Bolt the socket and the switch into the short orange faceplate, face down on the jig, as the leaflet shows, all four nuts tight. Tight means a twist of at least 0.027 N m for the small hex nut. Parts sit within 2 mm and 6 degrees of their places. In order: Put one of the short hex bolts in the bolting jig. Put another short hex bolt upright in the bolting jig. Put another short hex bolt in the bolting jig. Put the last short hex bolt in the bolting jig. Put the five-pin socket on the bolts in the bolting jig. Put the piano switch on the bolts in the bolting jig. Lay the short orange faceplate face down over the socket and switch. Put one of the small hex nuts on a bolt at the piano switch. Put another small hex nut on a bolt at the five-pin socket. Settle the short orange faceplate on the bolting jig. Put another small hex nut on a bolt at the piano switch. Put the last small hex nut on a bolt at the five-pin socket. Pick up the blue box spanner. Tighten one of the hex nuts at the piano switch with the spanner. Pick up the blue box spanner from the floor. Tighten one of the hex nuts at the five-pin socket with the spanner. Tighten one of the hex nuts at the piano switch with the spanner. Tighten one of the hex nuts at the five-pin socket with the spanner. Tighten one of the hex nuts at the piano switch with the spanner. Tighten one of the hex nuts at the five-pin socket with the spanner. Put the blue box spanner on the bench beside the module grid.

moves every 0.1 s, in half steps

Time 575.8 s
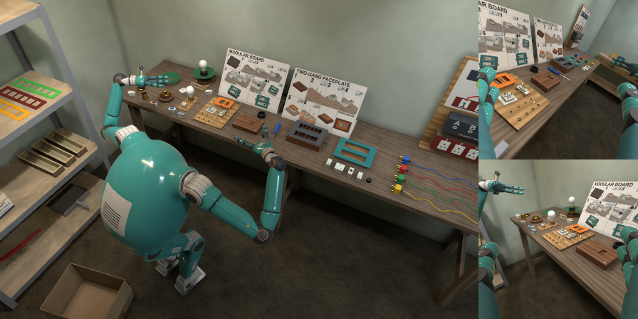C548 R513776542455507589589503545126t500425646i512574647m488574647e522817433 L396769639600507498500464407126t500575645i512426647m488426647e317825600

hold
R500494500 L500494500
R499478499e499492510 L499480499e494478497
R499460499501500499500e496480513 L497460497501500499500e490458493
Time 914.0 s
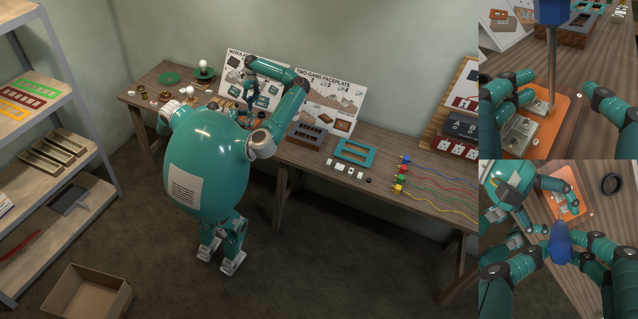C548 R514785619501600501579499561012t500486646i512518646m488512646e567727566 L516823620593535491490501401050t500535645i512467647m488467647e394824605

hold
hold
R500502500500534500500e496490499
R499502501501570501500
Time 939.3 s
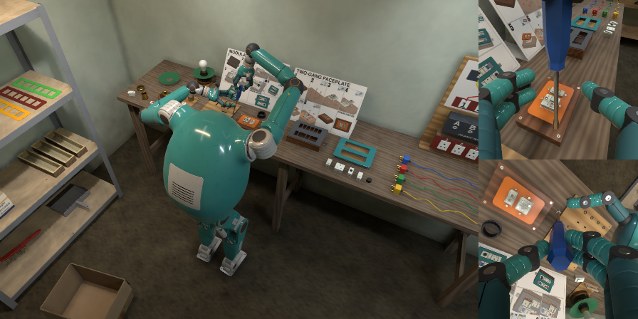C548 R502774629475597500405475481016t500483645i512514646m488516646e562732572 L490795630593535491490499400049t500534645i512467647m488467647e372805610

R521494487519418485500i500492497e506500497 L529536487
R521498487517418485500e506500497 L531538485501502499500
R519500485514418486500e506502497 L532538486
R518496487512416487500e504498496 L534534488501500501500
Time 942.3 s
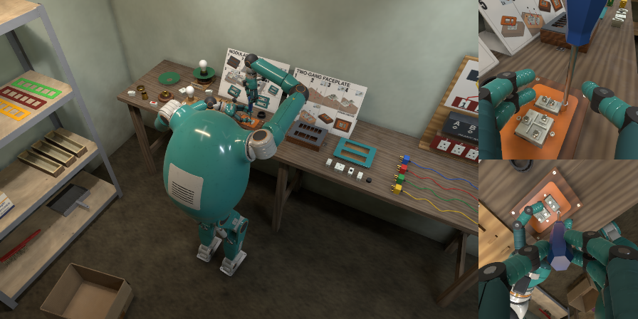C548 R515785620500600500541500409015t500483645i512514646m488515646e568739570 L513817625593536490490500401049t500534645i512467647m488467647e390819609

R500504500499500501500
R500506500
R499506501500506500500
R500504500500540500500i500493498m500487495
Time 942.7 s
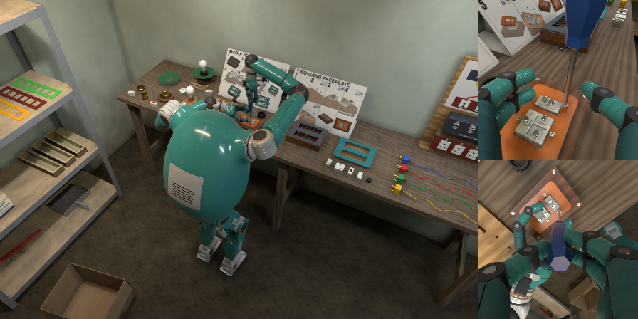C548 R515785620499600500536500407015t500483645i512514646m488515646e568740570 L513817625593536490490500401049t500534645i512467647m488467647e390819609

R501504501500578500500
R503504500500594500500e503488494
R503504500500598503500
R503504500500598503500
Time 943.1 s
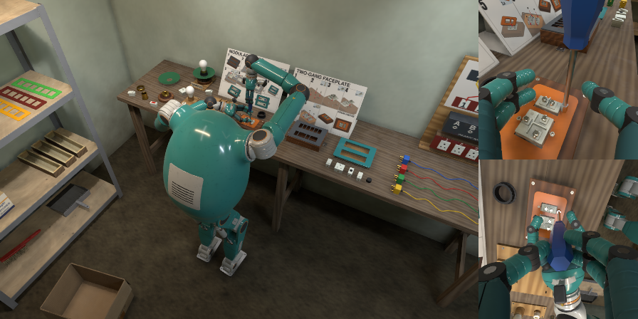C548 R515785620499600501468500405015t500483645i512514646m488515646e569738569 L513817625593536490490500401049t500534645i512467647m488467647e390819609

R504504498499592501500
R503504500500558500500
R501504501500522500500
hold
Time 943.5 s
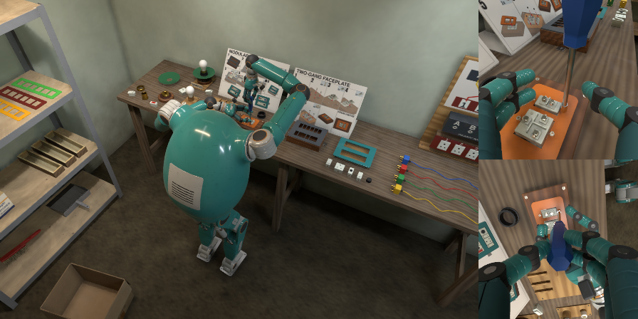C548 R515785621499600501437500422015t500483645i512514646m488515646e569737569 L513817625593536490490500401049t500534645i512467647m488467647e390819609

hold
R501504499500544500500e500488497
R503504497500588500500
R503504497499606501500
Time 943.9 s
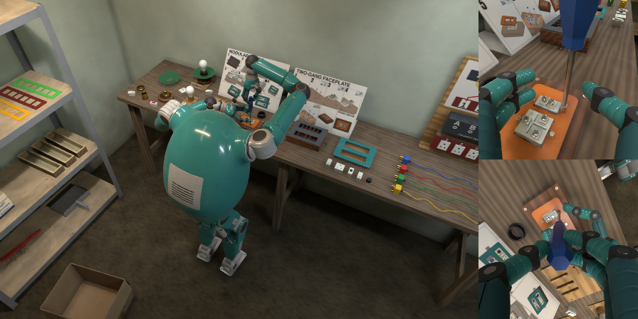C548 R515786620499600501416500446015t500483645i512514646m488515646e569736568 L513817625593536490490500401049t500534645i512467647m488467647e390819609

R503502497500608503500e501486496
R503500497501606501500
R500500497500606500500
R500500497499606501500e496482496
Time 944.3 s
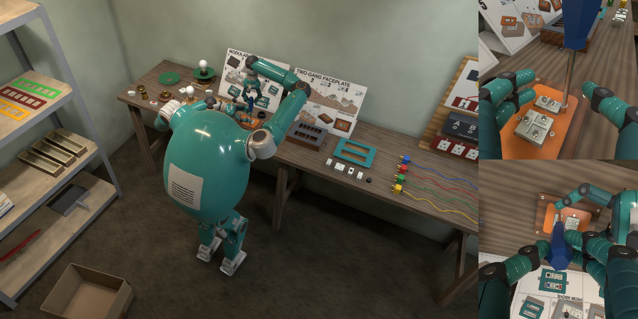C548 R516786620500600501405500532015t500483645i512514646m488515646e569733567 L513817625593536490490500401049t500534645i512467647m488467647e391819610

R500500497500608503500
R500500497501608501500 L500500500
R499502499501598501500e494480497
R499500499501562501500
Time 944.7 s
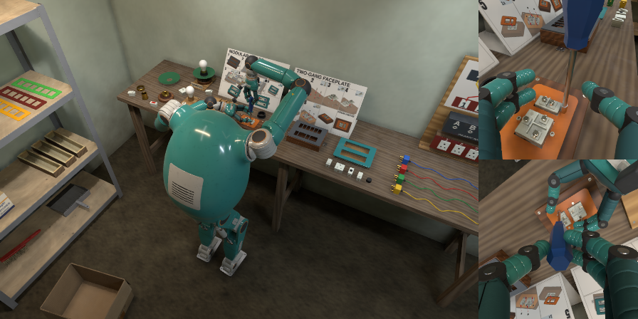C548 R516786619501600502452499587015t500483645i512514646m488515646e569729566 L513817625593536490490500401049t500534645i512467647m488467647e390819609

hold
hold
hold
Lt500496500i500504500m500504500
Lt500495500i500505500m500505500
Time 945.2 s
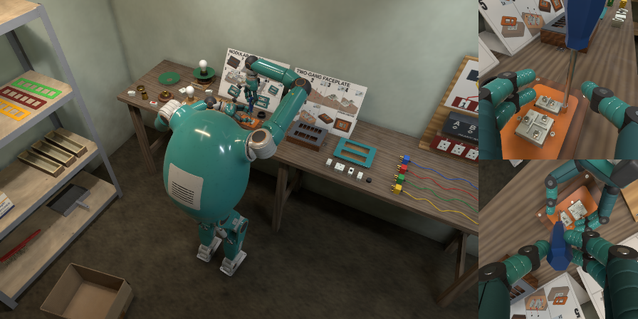C548 R516786619501600502455499589015t500483646i512514646m488515646e569728566 L513817625593536490490500401048t500534645i512468647m488468647e390819609

Li500505500m500505500
Lt500495500i500505500m500505500
Lt500495500i500505500m500505500
Lt500495500i500505500m500505500
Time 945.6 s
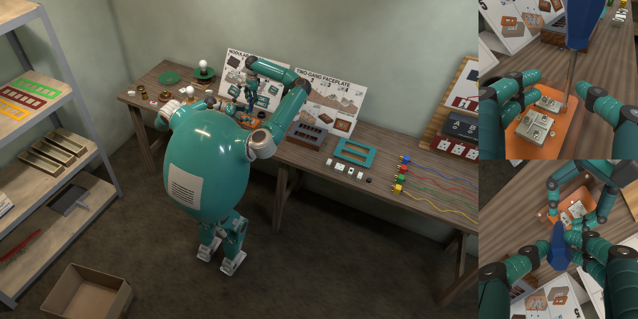C548 R516786619501600502455499589015t500483646i512514646m488515646e569728566 L513817625593536490490500401034t500526645i512475647m488475647e390819609

Lt500495500i500505500m500505500
Lt500495500i500505500m500505500
Lt500495500i500505500m500505500
Lt500495500i500505500m500505500
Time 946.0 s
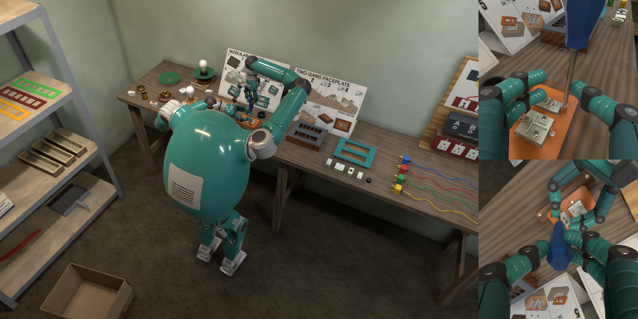C548 R516786619501600502455499589015t500483646i512514646m488515646e569728566 L513817625593536490490500401024t500521645i512480647m488480647e390819609

Lt500501500i500505500m500505500
Lt500501500i500505500m500505500
Li500505500m500505500
Li500505500m500505500
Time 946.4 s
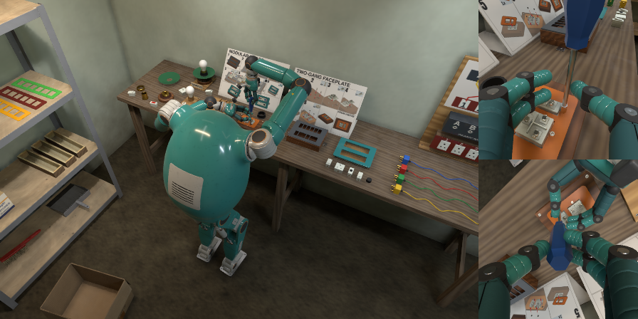C548 R516786619501600502455499589015t500483646i512514646m488515646e569728566 L513817625593536490490500401019t500522646i512486647m488486647e390819609

Li500505500m500505500
Li500506500m500505500
Li500506500m500505500
Li500506500m500506500
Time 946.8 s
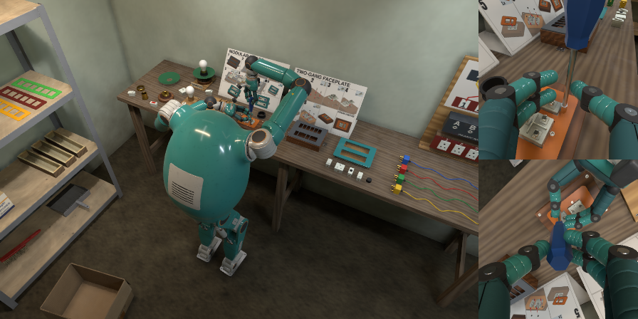C548 R516786619501600502455499589015t500483646i512514646m488515646e569728566 L513817625593536490490500401013t500522646i512492647m488491647e390819609

Lt500499500i500501500m500501500
Lt500495499i500503499m500503499
Lt500491498i500504498m500504498
Li500505498
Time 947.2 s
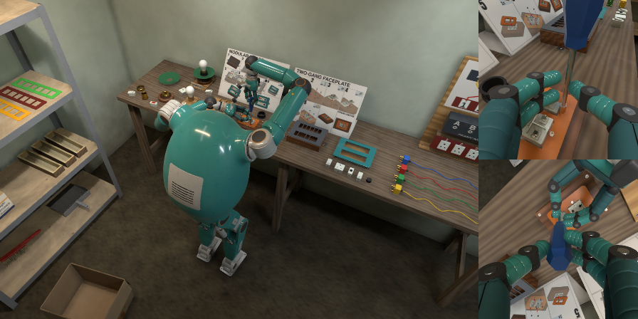C548 R516786619501600502455499589015t500483645i512514646m488515646e569728566 L513817624593536490490500401006t500519645i512496646m488495646e390819609

Lt500493498m500504498
Ri500495498m500486494 Lt500494498i500503499
Lt500494498
Lm500501500
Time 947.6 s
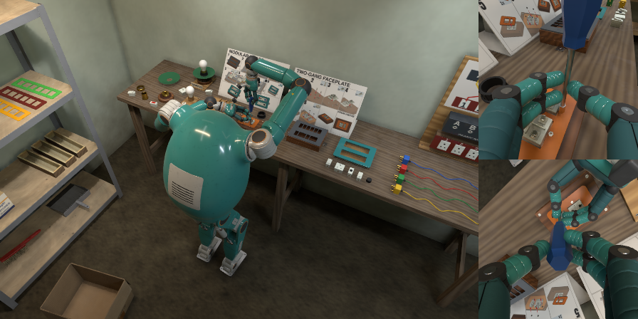C548 R516786619501600502455499589015t500483645i512514646m488515646e569728566 L513817624593536490489500401002t500518645i512498645m488499645e390819609

hold
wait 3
R500502500499542501500
R499502499499574501500
R499502499500554500500
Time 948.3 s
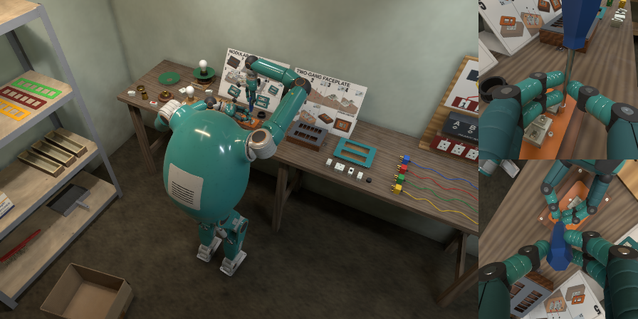C548 R516786619501600501481499598015t500483645i512514646m488515646e568727566 L513817624593536490489500401002t500518645i512498645m488499645e390819609

R500502500500520500500
hold
hold
R500502500500540500500
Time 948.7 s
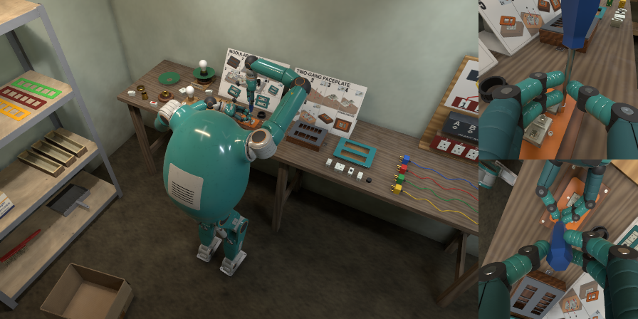C548 R515786619501600501490499600015t500483645i512514646m488515646e568727566 L512817624593536490489500401002t500517645i512498645m488499645e390819609

R497502500500574500500e493486499
R497502500500554500500
hold
hold
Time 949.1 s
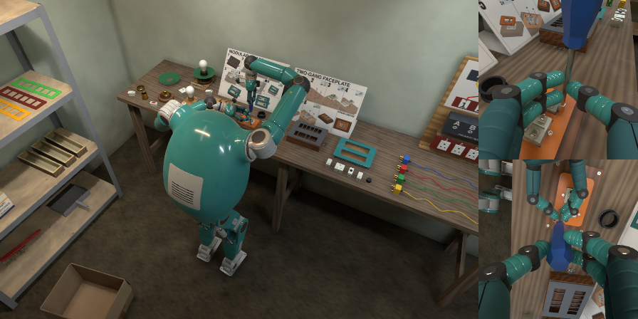C548 R515786619502600501525499597015t500483645i512514646m488515646e567725565 L512817624593536490489500401001t500517645i512498645m488499645e390819609

R500502500500500500500
hold
hold
hold
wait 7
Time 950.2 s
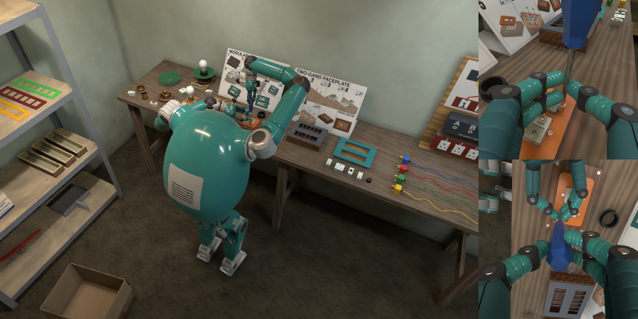C548 R515786619502600501526499597015t500483645i512514646m488515646e567725565 L512817624593536490489500401001t500517645i512499645m488499645e390819609

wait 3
Li500502499
hold
hold
R500502500499524501500
R499502501500562503500
R497502500501562501500e494486497
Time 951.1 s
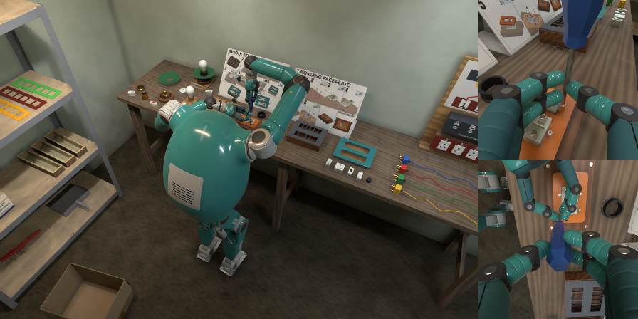C548 R515786619501600500552499586015t500483645i512514646m488515646e567724565 L512817624593536490489500401001t500517645i512499645m488499645e390819609

R499502499500532500500
R500502500 Lt500496499i500501499
hold
Li500501500
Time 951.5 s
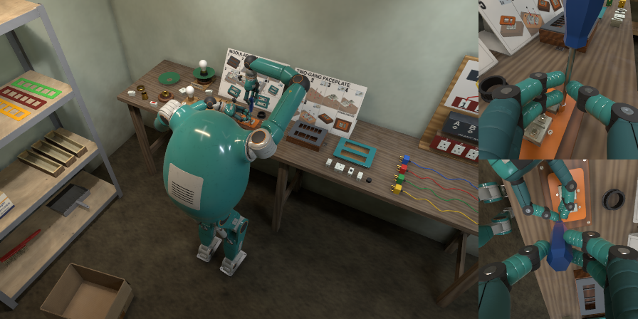C548 R515786619501600500558499581015t500483645i512514646m488515646e566723565 L512817624593536490489500401001t500517645i512499645m488499645e390819609

R499502501500524500500
R497502500500564500500
R497502500501564501500
R499502501501530501500
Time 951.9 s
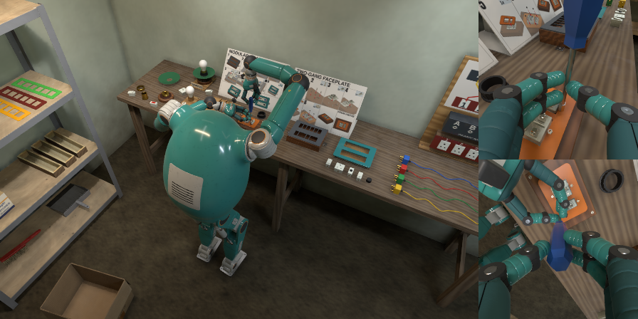C548 R514786619501600500583499556015t500483645i512514646m488515646e566722565 L512817624593536490489500401001t500517645i512499645m488499645e390819609

hold
hold
hold
hold
hold
hold
hold
hold
hold
hold
hold
hold
Rt500511496i500496499
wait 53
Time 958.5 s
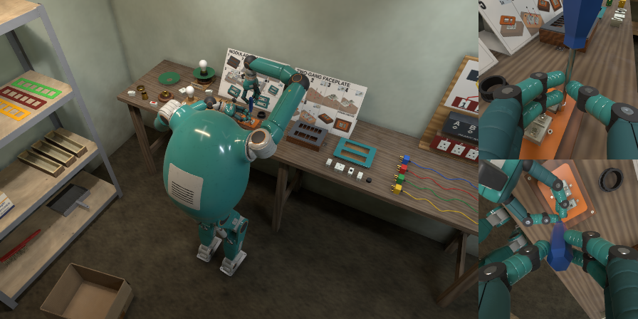C548 R514786619501600500583499556015t500483645i512514646m488515646e566722565 L512817624593536490489500401001t500517645i512499645m488499645e390819609

R500502500499538501500e493488499
R499502501499566501500
R499502501500548500500
R500502500500518500500
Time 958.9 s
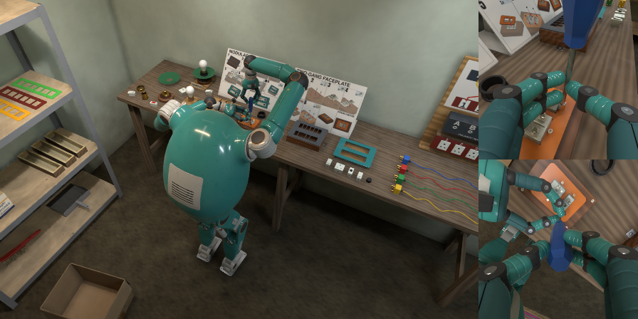C548 R514786619501600500596499527015t500483645i512514646m488516646e564719565 L512817624593536490489500401001t500517645i512499645m488499645e390819609

Li500500499
hold
R500502500500506500500
R500502503500536500500
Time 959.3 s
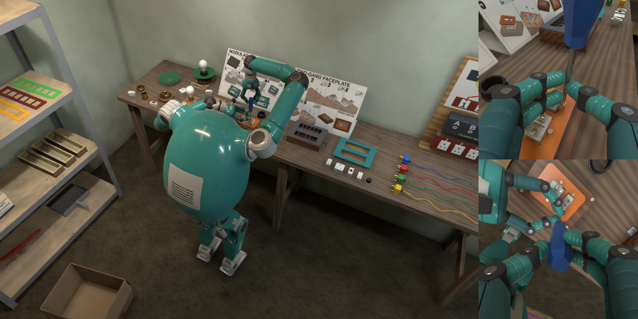C548 R514786619501600500598499522015t500483645i512514646m488516646e564719564 L512817624593536490489500401001t500517645i512499644m488499645e390819609

R500502503500562503500
R499502501500548503500
Ri500498500
R500502500500504500500
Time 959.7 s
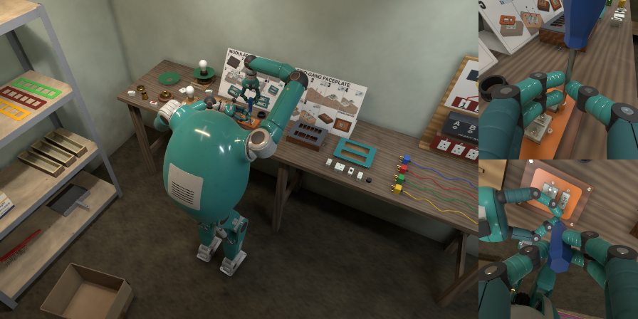C548 R514786619500600500600500495014t500483645i512512646m488516646e564718564 L512817624593536490489500401001t500517644i512499644m488499645e390819609

hold
hold
R500500500500498500500e497492497 L504500501
R500500500500494500500 L504500498
R499500501500494500500 L504500496
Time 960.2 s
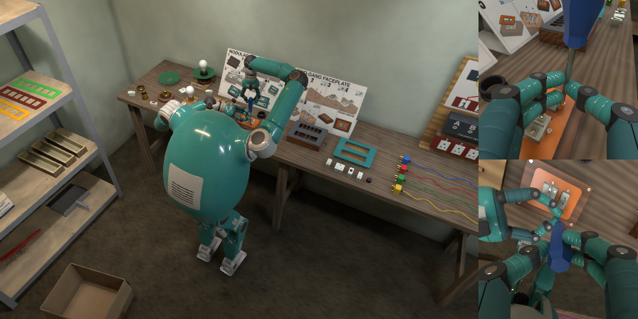C548 R514786619501600500600499497014t500484645i512512646m488516646e563717564 L512817624593536490489500401000t500516644i512499644m488499645e390819609

R500498500500496500500 L506498494i500501500
R500500500500498500500 L504500496
Lt500499500i500503499
Lt500498500i500505499m500501500
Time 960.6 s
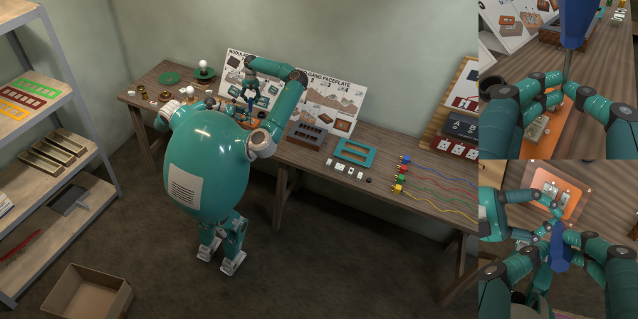C548 R514786619501600500600499499014t500484645i512513646m488516646e563717564 L512817623593536490490500401000t500514644i512497645m488499645e390819609

Lt500497499i500506498
Lm500502499
L504500496t500495499i500507497m500503499
L503500491i500508497m500503499
L503500489t500494498i500509496m500504499
L504500487t500494498i500511495m500505498
